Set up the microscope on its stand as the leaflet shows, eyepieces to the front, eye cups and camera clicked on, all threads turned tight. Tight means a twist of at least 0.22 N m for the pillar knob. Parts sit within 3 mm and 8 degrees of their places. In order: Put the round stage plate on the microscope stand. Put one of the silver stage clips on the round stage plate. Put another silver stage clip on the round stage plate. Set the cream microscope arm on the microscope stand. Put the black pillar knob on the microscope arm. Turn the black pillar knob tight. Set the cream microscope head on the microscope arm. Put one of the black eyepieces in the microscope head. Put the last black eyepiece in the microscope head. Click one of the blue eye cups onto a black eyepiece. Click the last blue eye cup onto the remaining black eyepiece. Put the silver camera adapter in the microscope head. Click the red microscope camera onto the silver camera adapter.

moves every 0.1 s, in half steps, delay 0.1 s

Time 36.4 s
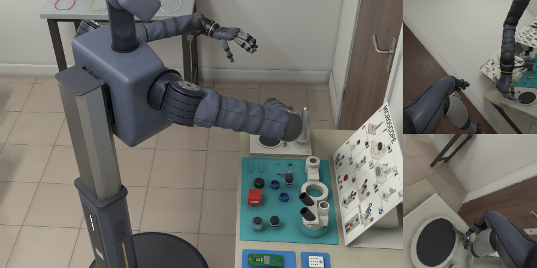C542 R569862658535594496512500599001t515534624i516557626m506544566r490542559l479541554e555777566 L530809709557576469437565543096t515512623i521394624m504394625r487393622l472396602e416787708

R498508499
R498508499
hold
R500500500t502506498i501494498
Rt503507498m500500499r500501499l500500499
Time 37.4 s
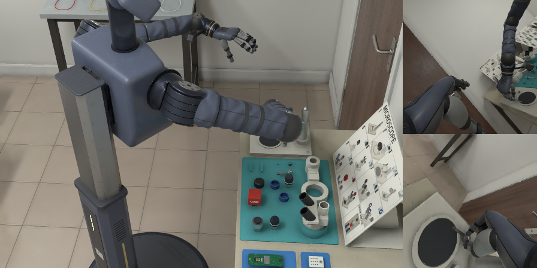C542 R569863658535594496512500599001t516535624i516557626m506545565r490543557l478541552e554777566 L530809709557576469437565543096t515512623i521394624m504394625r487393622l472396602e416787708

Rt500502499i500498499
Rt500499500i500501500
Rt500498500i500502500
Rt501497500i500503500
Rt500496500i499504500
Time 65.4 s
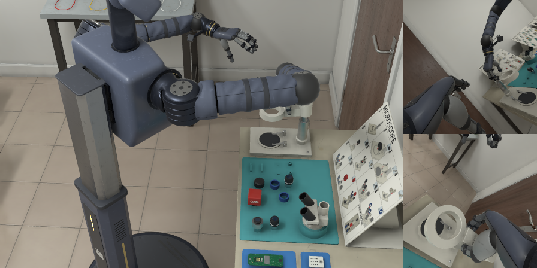C542 R570828650519597484508515599030t515524624i523569625m506569625r490543556l478542551e562740563 L530809709557576469437564543096t515512623i521394624m504394625r487393622l472396602e416787708

hold
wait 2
R499494502500502500500
R499496502500504503500
R499500502
R500504500500502503500
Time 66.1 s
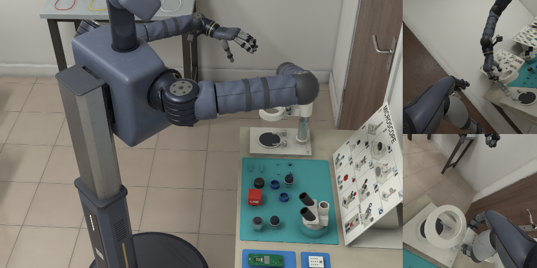C542 R570828650517597484510515598030t515524624i523569625m506569625r490543556l478542551e562740563 L530809709557576469437565543096t515512623i521394624m504394625r487393622l472396602e416787708

R500506500
R498506499
R498506499
R498506499
R498508499
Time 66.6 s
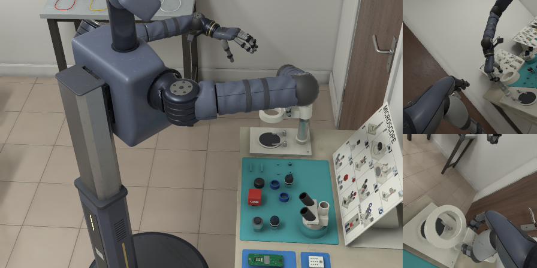C542 R570831650516597484510515598030t515524624i523569625m506569625r490543556l478542551e562741563 L530809709557576469437564543096t515512623i521394624m504394625r487393622l472396602e416787708

R498508499
R498506499
R498506499
R498508499
R497508500
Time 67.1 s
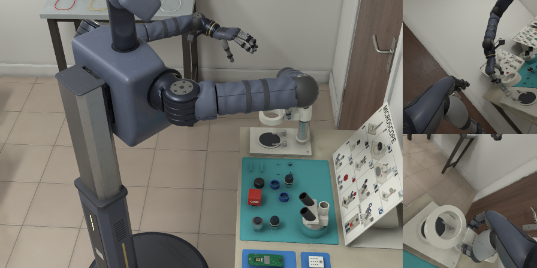C542 R570833650516597484510515598030t515524624i523569625m506569625r490543556l478542551e562743564 L530809709557576469437565543096t515512623i521394624m504394625r487393622l472396602e416787708

R498506499
R498504499
R498504499
R497502500
R498502499
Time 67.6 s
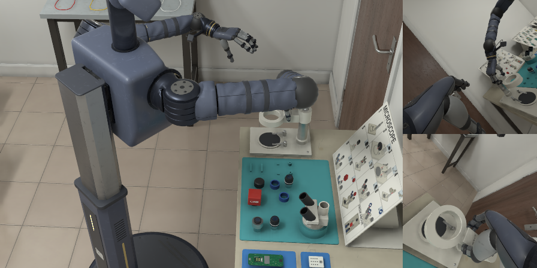C542 R570836650516597484510515598030t515524624i523569625m506569625r490543556l478542551e562745564 L530809709557576469437565543096t515512623i521394624m504394625r487393622l472396602e416787708

R498504499
R498506499
hold
hold
R500498500500500500500
hold
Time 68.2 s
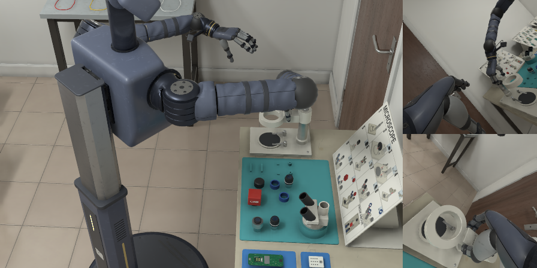C542 R570836650517597484510514598030t514524624i523569625m506569625r490543556l478542551e562745565 L530809709557576469437565543096t515512623i521394624m504394625r487393622l472396602e416787708

hold
hold
R498496499
hold
hold
hold
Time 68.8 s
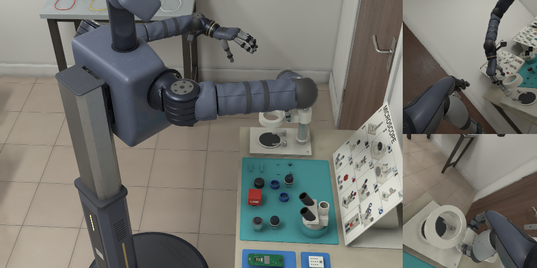C542 R570836650517597484510514598030t515524624i523569625m506569625r490543556l478542551e562745564 L530809709557576469437565543096t515512623i521394624m504394625r487393622l472396602e416787708

Rt505539484i498479493m499479491
R500502500t502520495i499490498m499490497
R498506499t500499500i499500500m500500501
R497508498t500499500i500502500m500502500
Rt500498500i500503500m500503500
Rt500497500i500504500m500503500
Rt501492500i500508500m500508500r500498502l500499502
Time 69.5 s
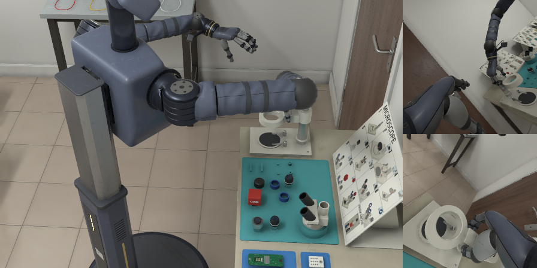C542 R569837650517597484510514599035t514521624i523571626m506571625r490543556l478542551e562746565 L530809709557576469437565543096t515512623i521394624m504394625r487393622l472396602e416787708

Rt501492500i500507500m500509500r500499504l500499503
R500498500t501495500m500505500r500498507l501498505
Rt500499500i501501500l500499503
Rr500500504l501498503
Rt500501500r500500502l501499503
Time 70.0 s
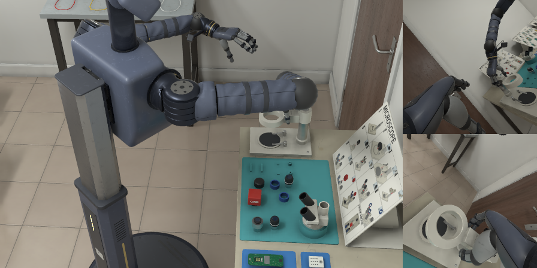C542 R569837650517597484510514598051t515513624i524579626m506580626r490541563l478540556e562746565 L530809709557576469437565543096t515512623i521394624m504394625r487393622l472396602e416787708

Rr500500502
Rl500500502
Rr500500502
R500478500r500499501
R500444500
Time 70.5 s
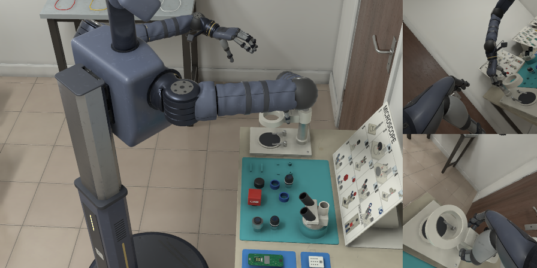C542 R569837650517597484510514598050t515514624i524579626m506580626r490541566l479539559e562746565 L530809709557576469437565543096t515512623i521394624m504394625r487393622l472396602e416787708

R493432487502502501500
R482448465502508501500
R470476441503512502500e503484436
R461496423506516505500e500498426
R456514411508520506500
